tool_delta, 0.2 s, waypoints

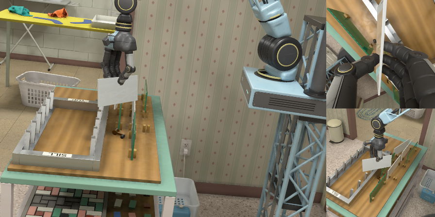R -110 438 1598, 1 100 -9, -80 6 59, 0, tips 0 -13 175, 30 10 178, 0 10 178, -30 10 178. Camera 679, 4 32 95, 99 -13 0

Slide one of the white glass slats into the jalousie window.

R549502503504502519501t500523487i500487495m500487495r500487495
